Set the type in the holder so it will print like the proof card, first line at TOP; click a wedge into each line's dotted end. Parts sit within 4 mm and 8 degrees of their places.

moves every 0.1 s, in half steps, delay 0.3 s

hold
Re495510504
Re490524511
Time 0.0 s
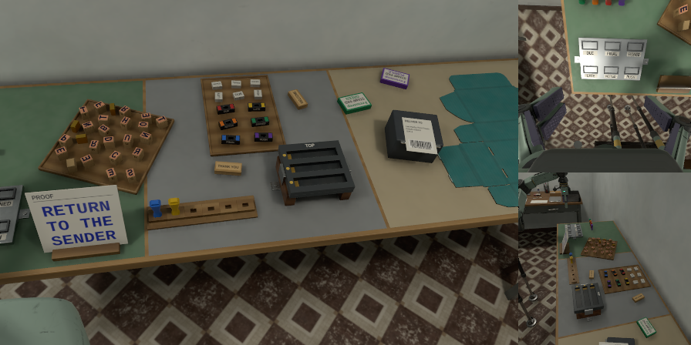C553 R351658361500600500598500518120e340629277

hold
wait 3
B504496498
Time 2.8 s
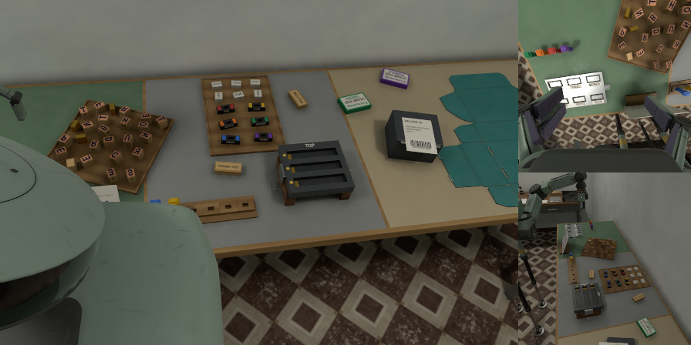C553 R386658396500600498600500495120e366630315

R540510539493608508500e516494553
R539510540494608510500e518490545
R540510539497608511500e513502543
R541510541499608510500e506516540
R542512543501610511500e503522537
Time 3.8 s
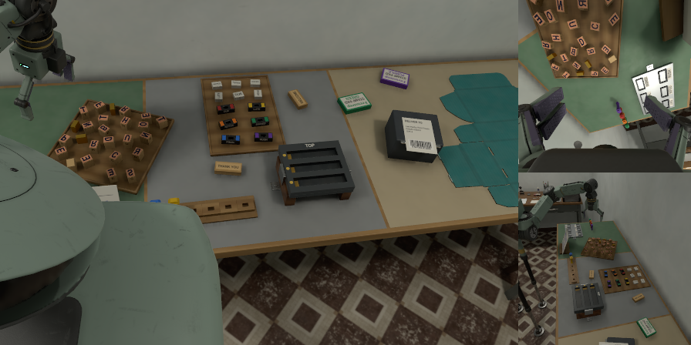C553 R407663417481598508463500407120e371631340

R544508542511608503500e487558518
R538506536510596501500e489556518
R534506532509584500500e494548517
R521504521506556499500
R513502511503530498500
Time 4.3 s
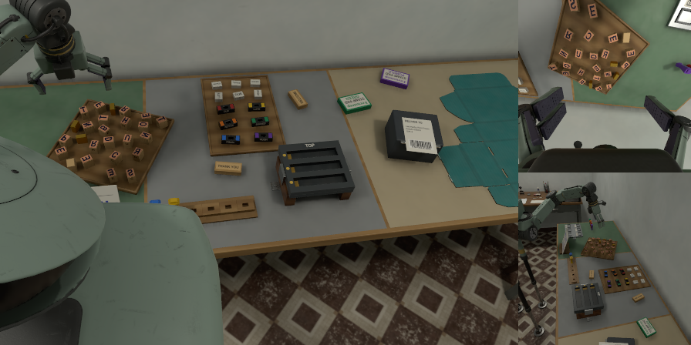C553 R418665428494595529402500480120e370640344

R506500503502510499500
hold
hold
hold
hold
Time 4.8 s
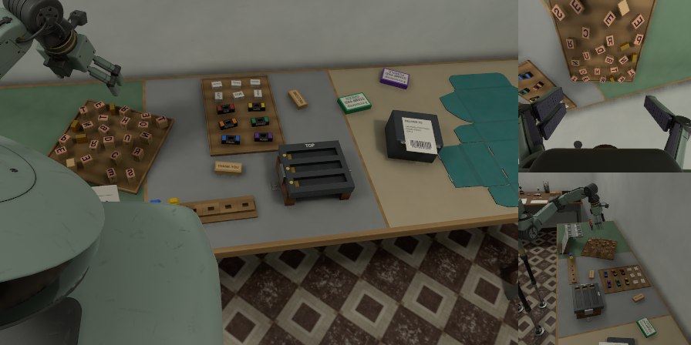C553 R423666433509594533403500525120e369647347

R505500502498496501460
R516502507494486501460
R540508519488466502460
R568518531479446503460e560450574
R593538540470430500460e585454599
R602556544468420495460e599474607
R597576542473424492460e587510594
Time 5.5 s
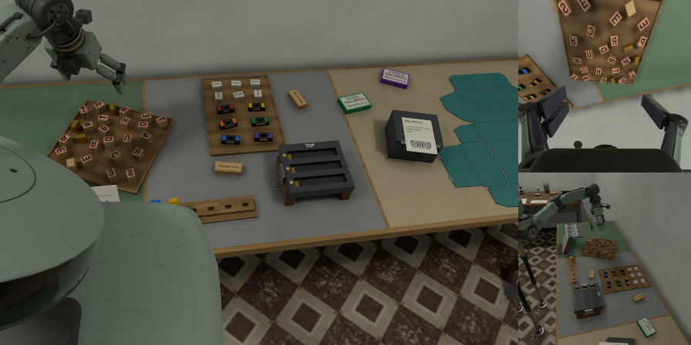C553 R429667435503596528400500508106e376641356

R584590536476434490460e570532576
R557596523484456493460e540540547
R527588512494478494466
R509570504500492496500
R503554501
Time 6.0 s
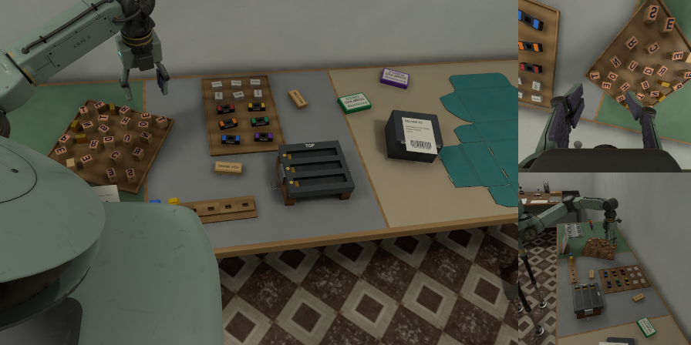C553 R451683445497600503413499451065e395641377

R500532500
R499514498
R498504501
hold
R500500500
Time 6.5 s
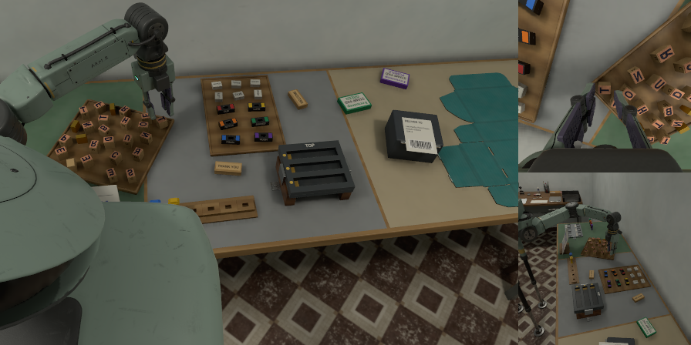C553 R455700447500600500419500442031e395650380

hold
hold
hold
R500508500
R501516502
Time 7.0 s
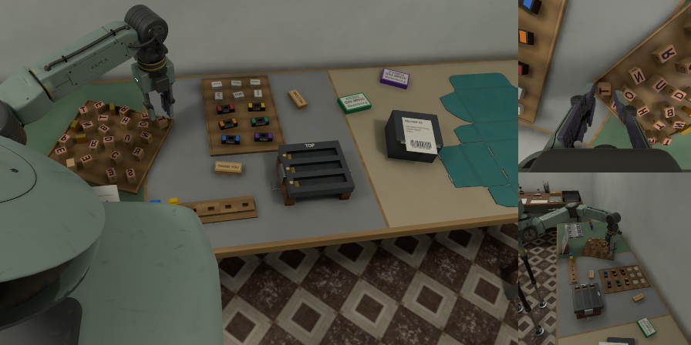C553 R455700447500600500418500442031e395650380

R501524502500498500500e501504502
R500526500
R499518498
R500512500500500500488
hold
R500504500
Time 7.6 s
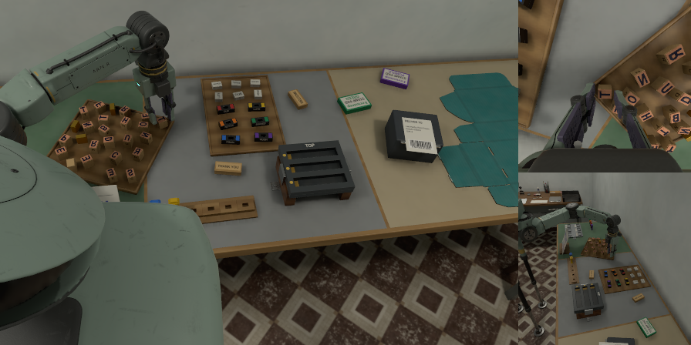C553 R455705447500600500419500441031e395652380

hold
hold
R500490500
R502472499500500500495
R510440497500498500500
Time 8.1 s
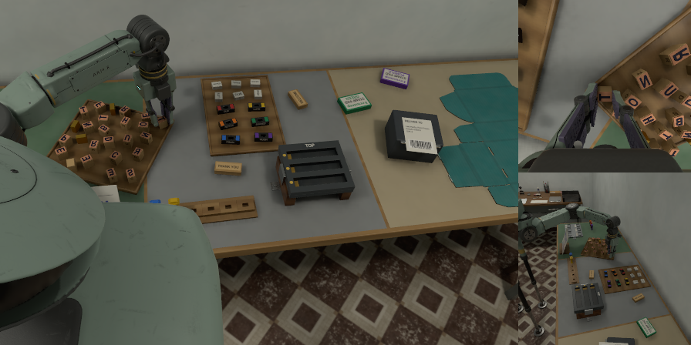C553 R455706447500600500419500441023e395653380

R523416492498494501500e521452504
R554404481499484503500e539442513
R585412468497476504500e555444520
R612440458497468504500e568456528
R626470455495464503500e574468530
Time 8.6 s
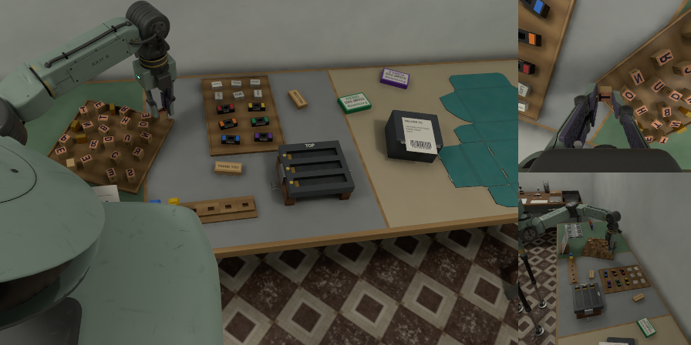C553 R457695446500600500420500440023e397647380

R631492452495462503500e579478531
R631498452497460502500e586484530
R631500452497460502500e588488526
R633500451496460500500e593490523
R629500453496462500500e598490519
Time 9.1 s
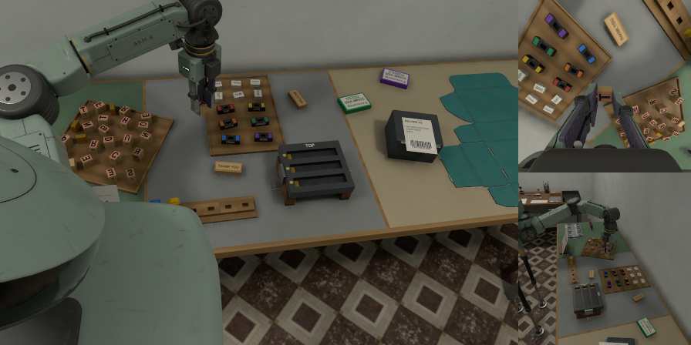C553 R486682436497600497440495420023e414636387

R633500451496460500500e604492513
R633500451496460500500e605496508
R631500452496462500500e606498501
R629500453496462500500e607502495
R629500453496462497500e609504490
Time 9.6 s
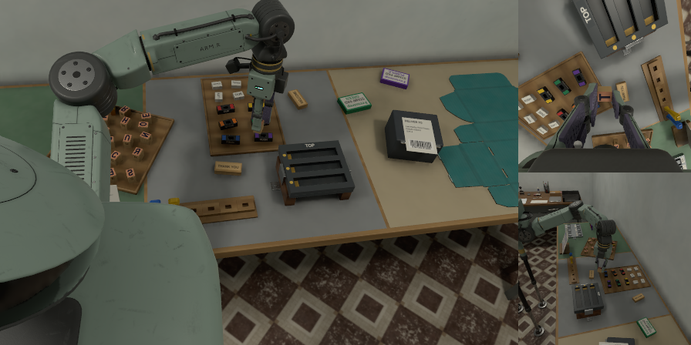C553 R520682423497600492473491404023e440633393

R618502457496464497500e599504484
R598500466497470499500
R565500477499480498500
R533502489501490497500
R511500499
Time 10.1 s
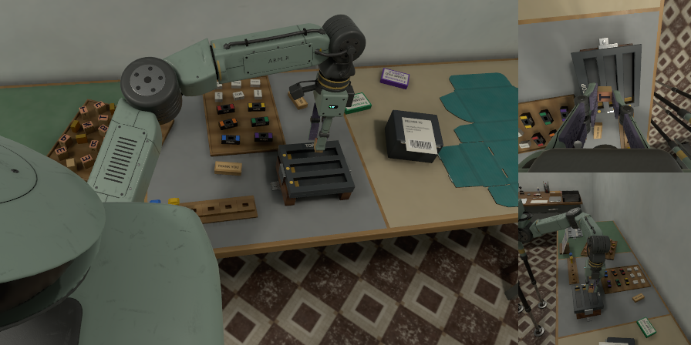C553 R557682410500599486509486401023e473634390

hold
R500500500
hold
hold
hold
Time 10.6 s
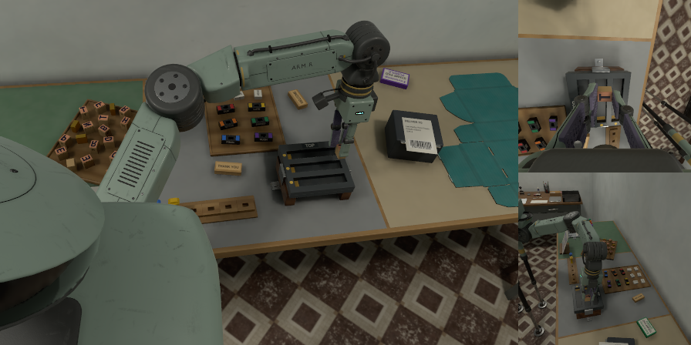C553 R564682407502599486516486402023e477635389

R500502500
R501506502
R501516502
R501524502
R501528502
R503524501
R503518501
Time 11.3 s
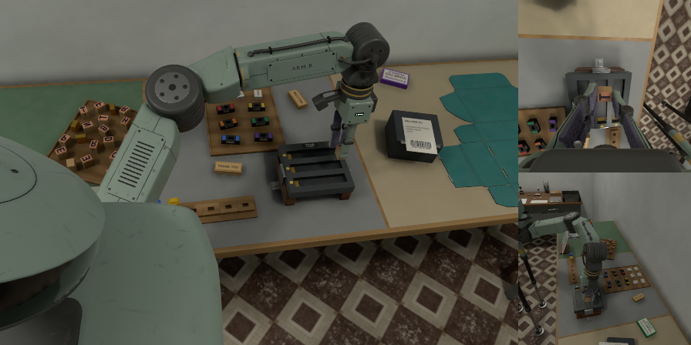C553 R564684407502599487516486402023e477636389

R503510501
R500504500
hold
hold
hold
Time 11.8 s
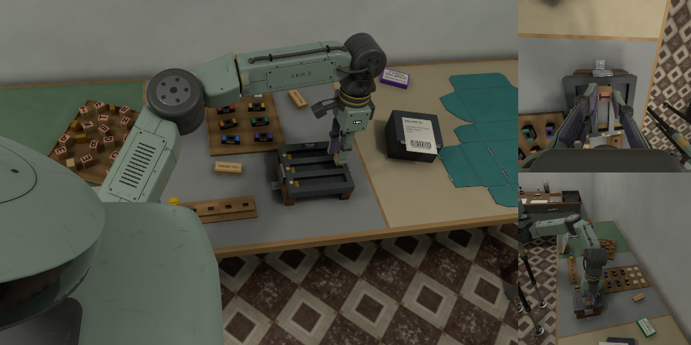C553 R564689408502599486516486402023e477638390

hold
R501502502
R504504503
R504506503
R503506501
R500508500e502494499
R500508500501500502500e501496497
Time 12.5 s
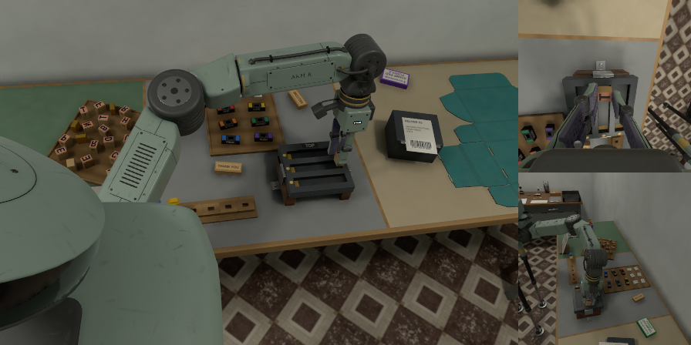C553 R565689408502599486516486402023e477639390

R500510500505500502500e500496500
R501514497513500502500
R503518496515500503500
R503520496516500505500
R504520500511500503510
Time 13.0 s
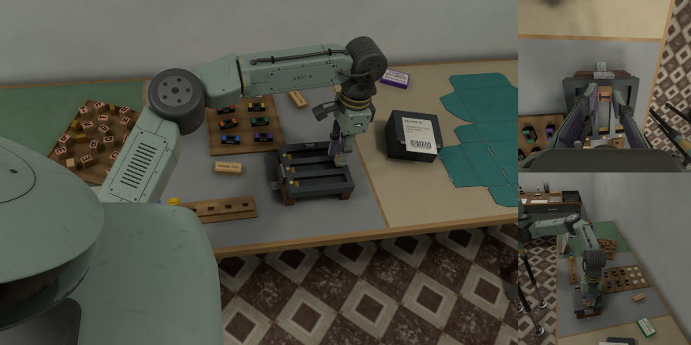C553 R565690408502599489516489402023e477638390

R504518500505500502504
R501502502498500501500
hold
hold
hold
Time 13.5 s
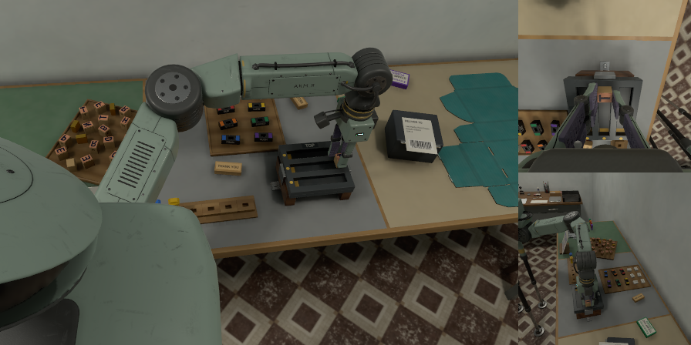C553 R565691407500600500516500401023e477635389

hold
hold
hold
R495500498
R487500498
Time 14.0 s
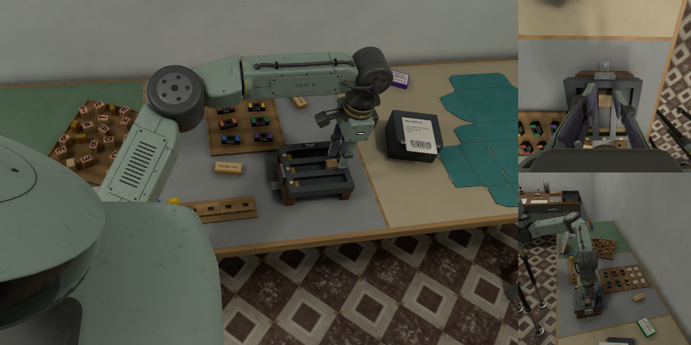C553 R565691407500600499516499401028e477636389

R483500498
R483500498
R484502495
R486500496
R492500498500500500500
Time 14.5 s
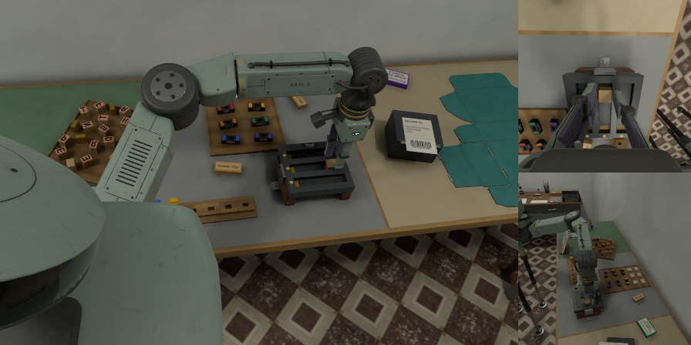C553 R562691407500600499516499401028e474635390

hold
hold
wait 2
R496504500
R493510499
R496512500
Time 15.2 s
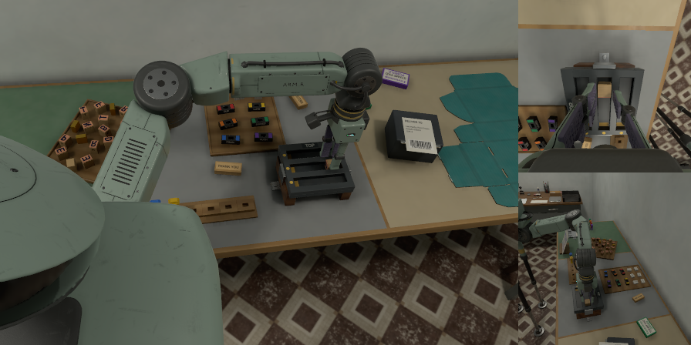C553 R560691406500600499516499401028e471635391

R498512501
R500510500
R500506500e499494498
Re501492497
hold
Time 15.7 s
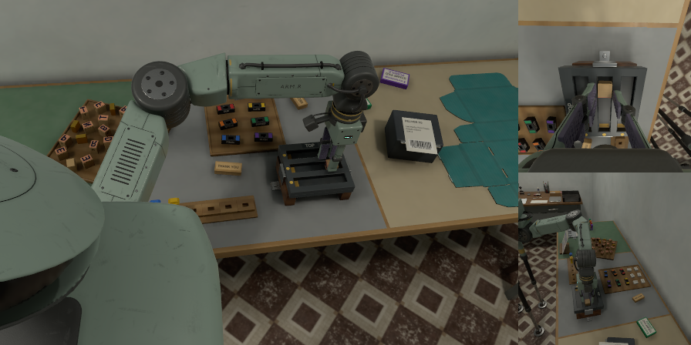C553 R559694406500600499516499401028e470636391

hold
R500500500500500500493
hold
hold
hold
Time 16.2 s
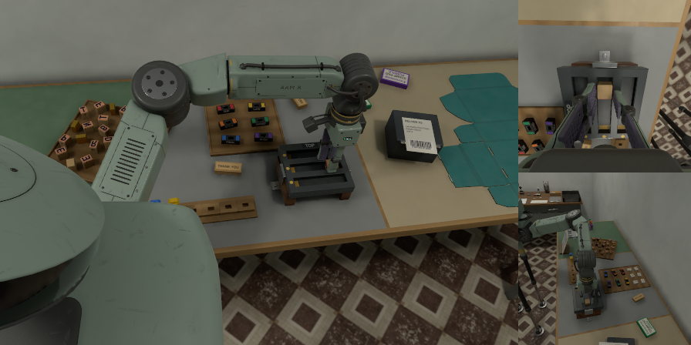C553 R559694406500600499516499401028e470635391

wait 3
R504496500
R507494501
R510492501
R510494501502500499500
R507496501
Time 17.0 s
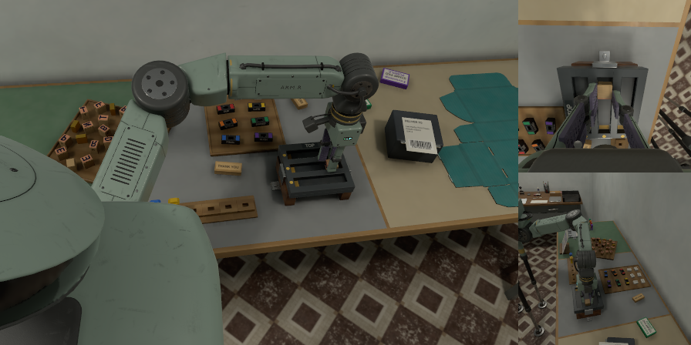C553 R560694406500600499516499401023e471635391

R507498501
R508494502
R510492501
R510492501
R510494501
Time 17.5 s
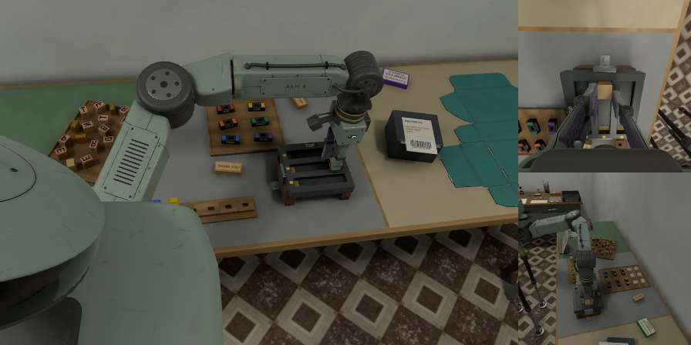C553 R562693406500600500516500401023e473635390

R513494502
R514494501
R512498500
R507500501
hold
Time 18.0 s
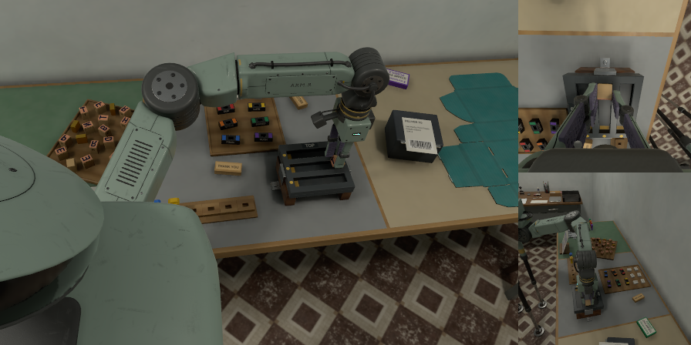C553 R563691407499600499516500401024e475635389

hold
hold
hold
hold
R505502502
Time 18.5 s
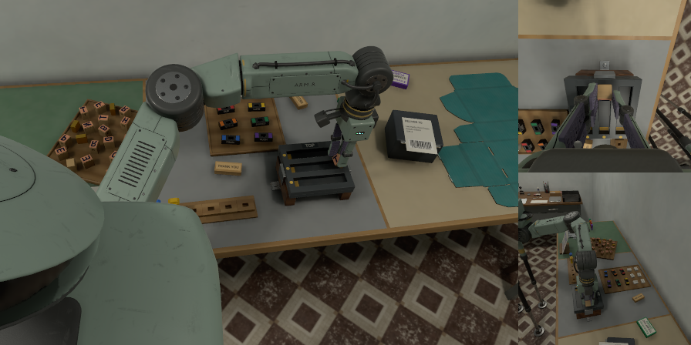C553 R565690407499600500516500401023e477635389

R510502501
R513504502
R513506502
R513508502
R510508501
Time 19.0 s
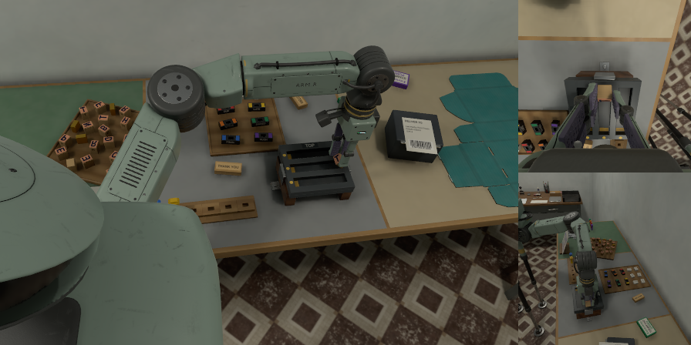C553 R566690407500600499516500401024e477635389

hold
R503508501
R503508501
hold
hold
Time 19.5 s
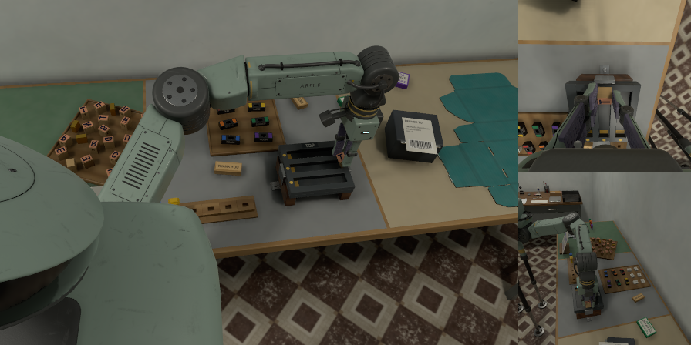C553 R567690407500600500516500401023e480636388

R500508500
R496506500
R490506499
R487504498
R487502498
